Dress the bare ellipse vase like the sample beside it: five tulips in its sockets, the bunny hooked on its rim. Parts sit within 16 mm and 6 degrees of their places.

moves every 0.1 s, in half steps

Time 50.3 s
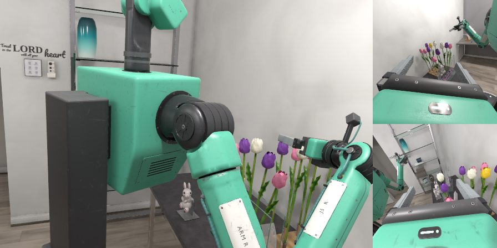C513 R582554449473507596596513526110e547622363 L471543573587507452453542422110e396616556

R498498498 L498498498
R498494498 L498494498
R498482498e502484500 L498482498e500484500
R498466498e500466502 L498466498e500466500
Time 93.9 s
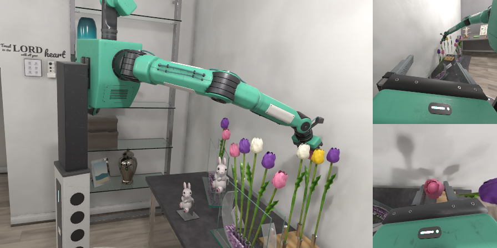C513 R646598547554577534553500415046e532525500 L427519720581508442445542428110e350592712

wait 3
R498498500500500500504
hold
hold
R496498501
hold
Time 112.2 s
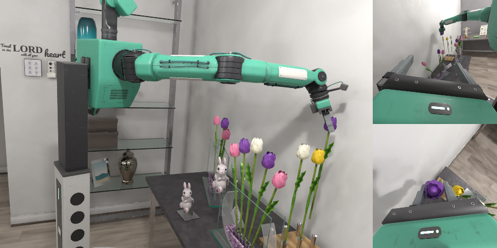C513 R648560529542590487469501405044e537509508 L427519720581508442445542428110e350593712

R448428573502466502500e477470464
R447430577502466500500
R444432580502466500500
R442434580502464502500
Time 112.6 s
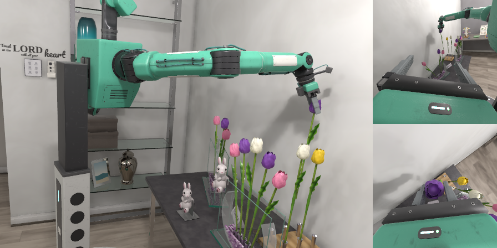C513 R637545545544590498493501400044e532504500 L427519720581507442445542428110e350593712

R442438580502462502500
R444438580502462502500
R444440582502462502500
R443440586502462502500
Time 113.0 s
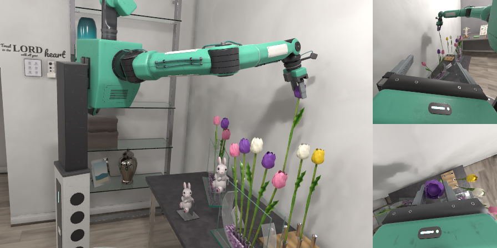C513 R625532561542590510521501402044e530502498 L427519720581508442445542428110e350592712

R443444586502462502500e507478516
R445448586502462502500e506476518
R445452584502462502500
R445452584502462502500
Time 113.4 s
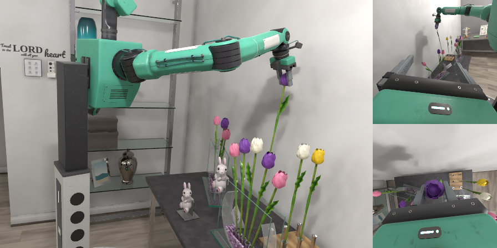C513 R613522579536591521547502412044e531498500 L427519720581508442445542428110e350592712

R447454587502462502500
R449458587502464502500
R448462589500462502500
R448464589500462500500e517474546
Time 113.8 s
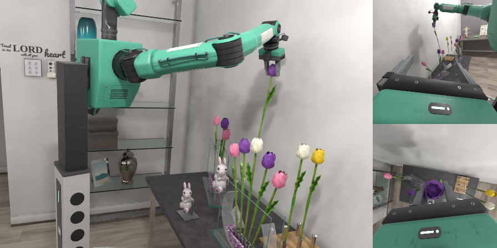C513 R602514597527592530569502428044e534494508 L427519720581508442445542428110e350592712

R448466591502462500500
R448468591502462502500
R450472590500462502500
R452474592500462502500
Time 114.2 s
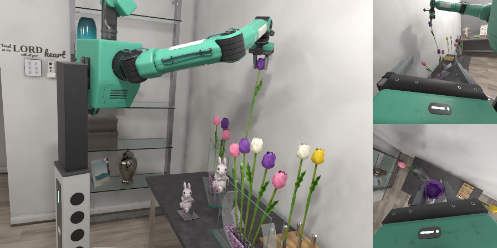C513 R591508617517592536587503450044e538489518 L427519720581507442445542428110e350593712

R454474592500464502500
R453478594500464502500e515478575
R451482594502462500500e512480576
R451486594502462500500
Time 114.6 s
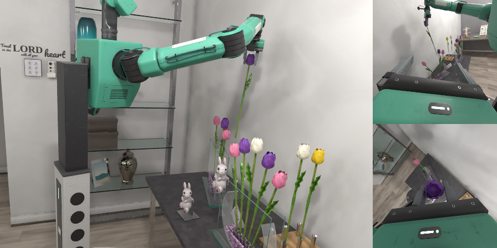C513 R581504637506592539597504476044e540485533 L427519721581507442445542428110e350592712

R449494594500462502500
R449502594500462502500
R449514594500464500500
R450526590500464500500
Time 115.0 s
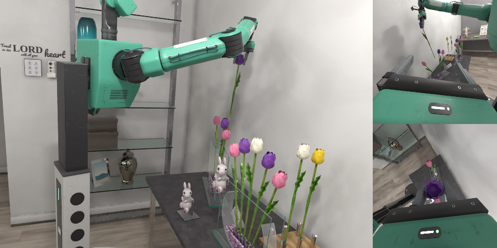C513 R571506657494592538600505503044e542485551 L427519721581507442445542428110e350593712

R452542584500462500500
R454560572500462500500
R460580555500464502500e504534556
R467592538500464502500
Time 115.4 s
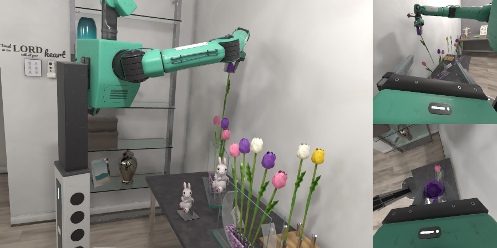C513 R561520672483593534595506530044e543490565 L427519721581507442445542428110e350593712

R473600523500466500500
R476604515500466500500
R479606512498466500500
R480606508498468500500
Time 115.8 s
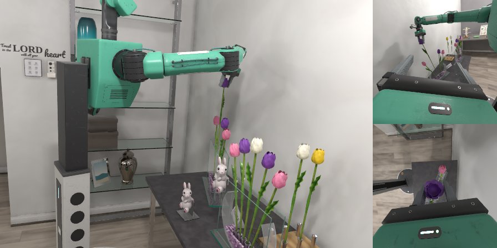C513 R557543676475593527584507553044e544501570 L427519721581507442445542428110e350593712

R481608504500470500500
R484604501500472500500
R491598494500480500500
R497590487500488500500
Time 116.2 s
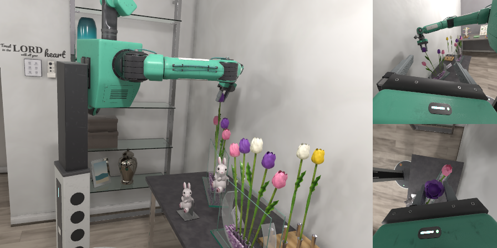C513 R554565676471593522574507567044e544513573 L427519721581507442445542428110e350593712

R499578484e500536498
R499564485e500528500
R501546488e500522502
R498534489
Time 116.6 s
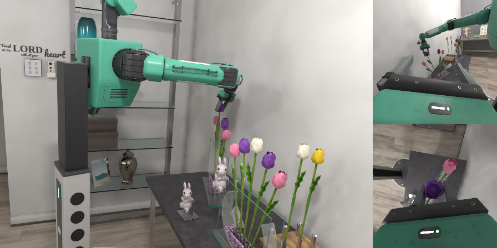C513 R554577674470593522573507568044e544519572 L427519721581507442445542428110e350592711

R499516494
hold
R498498498
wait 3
R501498496
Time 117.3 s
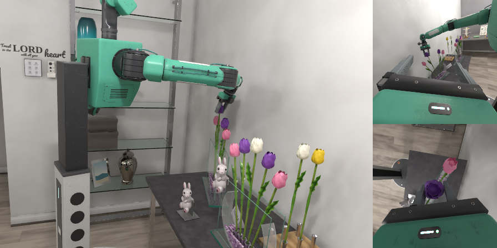C513 R554579674470593522573507568044e545521572 L427519721581507442445542428110e350592711

R501500494
R501500494
hold
hold
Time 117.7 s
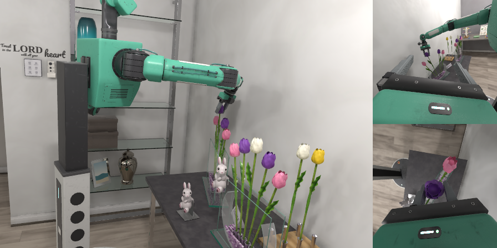C513 R555579674470593522573507568044e545521571 L427519721581507442445542428110e350592711

hold
R498514498498500500500
R498530500
R500540502496500499500
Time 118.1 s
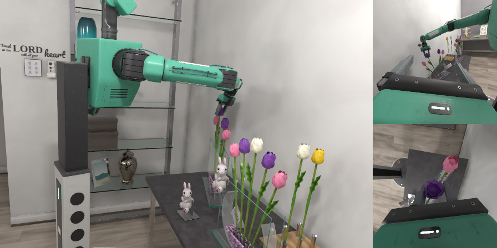C513 R554584674470593521573508568044e544522573 L427519721581507442445542428110e350592711

R500538500
R498534500498500500500
R498526500
hold
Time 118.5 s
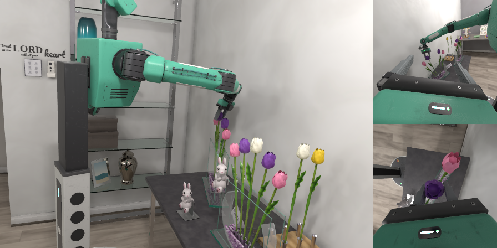C513 R555591675470594519573509568044e543526575 L427519721581507442445542428110e350592711

R499502496
hold
hold
R500498498500500500528
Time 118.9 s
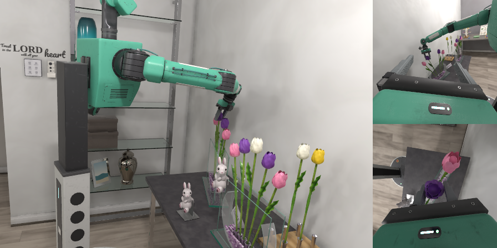C513 R555591675470594519573509568044e543526575 L427519721581507442445542428110e350592711

hold
hold
hold
R499498496
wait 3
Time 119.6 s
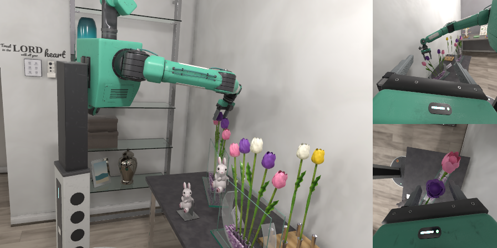C513 R555591675470594519573509568072e543526575 L427519721581507442445542428110e350592711

R506474491
R514446484
R522422474500502500500
R525416460500504500500
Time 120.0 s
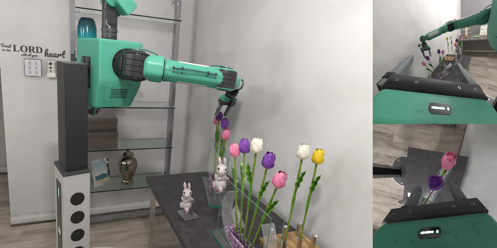C513 R558581673471594519573509568072e544522572 L427519721581507442445542428110e350592711

R528424436502506500500
R524438415502508502500
R523448401502510502500e507474409 Le501498504
R520454398504510501500
